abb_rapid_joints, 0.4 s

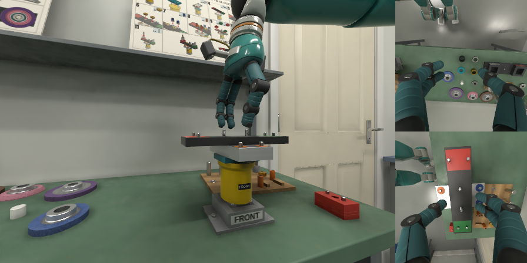R joints 126 82 -76 123 117 -87 72, 401 -174 182, 2 12 -99, 100 -6 2, 54, tips 0 -36 145, 12 35 147, -12 35 147. L joints 144 90 -82 131 129 -96 -19, 320 210 233, 0 -1 -100, 4 100 -1, 64, tips 0 41 145, 12 -40 147, -12 -40 147. Torso joints 408. Base. Head -18 0. Camera 185 -28 160, 95 -31 0, -31 -95 0
T_ROB_R: MoveAbsJ [126.3,82.1,-76.4,122.5,116.8,-86.7,72.5], vmax, fine, tool0;
T_ROB_R: g_MoveTo 54.0;
T_ROB_R: Set_thumb [0.0,-36.1,145.3];
T_ROB_R: Set_index [11.5,34.9,146.9];
T_ROB_R: Set_middle [-11.5,34.9,146.8];
T_ROB_L: MoveAbsJ [143.9,89.9,-81.8,131.0,128.8,-95.5,-19.0], vmax, fine, tool0;
T_ROB_L: g_MoveTo 63.9;
T_ROB_L: Set_thumb [0.0,41.1,145.2];
T_ROB_L: Set_index [11.5,-39.9,146.5];
T_ROB_L: Set_middle [-11.5,-39.9,146.6];
Set_torso [408.2];
Set_base [0.0,0.0,0.0];
Set_head [-18.0,0.1];

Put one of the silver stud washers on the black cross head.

T_ROB_R: MoveAbsJ [126.6,82.0,-76.2,122.2,117.2,-87.1,72.4], vmax, fine, tool0;
T_ROB_R: g_MoveTo 70.3;
T_ROB_R: Set_thumb [0.0,-48.7,148.3];
T_ROB_R: Set_index [11.5,47.4,148.9];
T_ROB_R: Set_middle [-11.5,47.0,148.8];
T_ROB_L: Set_thumb [0.0,40.9,145.2];
T_ROB_L: Set_index [11.5,-39.4,146.5];
T_ROB_L: Set_middle [-11.5,-39.3,146.6];
Set_base [-0.1,0.1,0.0];
Set_head [-17.9,0.1];
